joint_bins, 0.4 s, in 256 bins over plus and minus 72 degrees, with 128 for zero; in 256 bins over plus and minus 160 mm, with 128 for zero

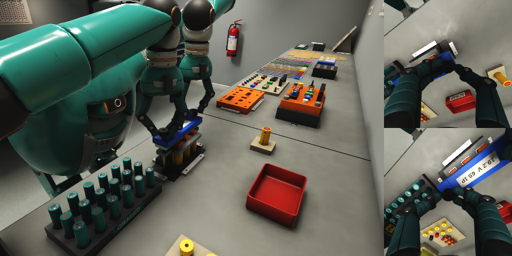R joints 122 54 -60 116 -70 102 -142, 394 -60 131, 0 1 -100, 57 82 0, 20, tips 0 -20 145, 12 18 146, -12 17 146. L joints 153 62 -99 118 -57 78 138, 393 79 131, 0 0 -100, 53 85 0, 21, tips 0 21 145, 12 -18 146, -12 -17 146. Torso joints 371. Base. Camera 680 -427 383, -44 76 -47, 86 52 4

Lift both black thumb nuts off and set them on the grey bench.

139 132 114 128 133 118 214 60 128 126 129 128 130 128 128 131 128 115 128 144 128 122 136 42 60 128 130 128 128 127 128 128 126 128 129 128 128 128
